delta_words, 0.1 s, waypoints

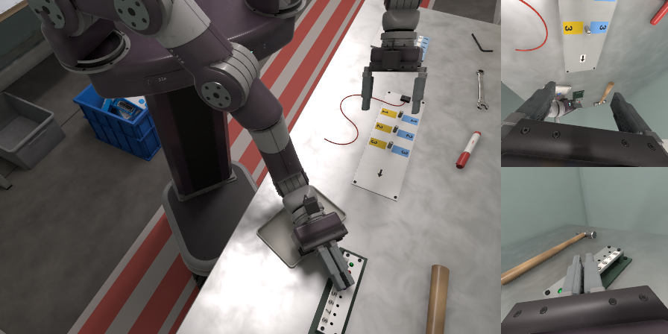R 165 636 190, 38 11 -92, -92 1 -38, 8. L 303 538 542, -2 78 -63, 82 -35 -46, 94. Camera 691, -1 82 58, 100 1 0

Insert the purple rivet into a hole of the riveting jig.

R down 1 tipaway 0 close 1 L ccw 1
